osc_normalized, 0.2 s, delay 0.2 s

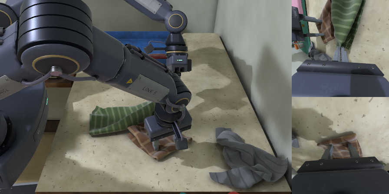R 521 -124 21, 3 29 -96, -97 -23 -10, 50. L 577 27 65, -6 -55 -83, 2 83 -55, 2. Base. Camera 398 -712 611, 9 80 -59, 99 -11 0

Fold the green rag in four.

[0.000, -0.003, 0.002, 0.043, -0.005, -0.040, 0.09, -0.003, -0.024, 0.015, 0.127, -0.014, -0.001, 0.94, 0.000, 0.000, 0.000]
